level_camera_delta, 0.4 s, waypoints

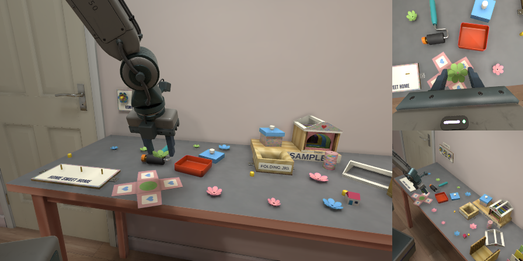R -90 188 483, 9 91 39, 98 0 -21, 50. Base. Camera 294, 1 26 96, 100 -2 0

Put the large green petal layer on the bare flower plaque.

R388500524500448501499
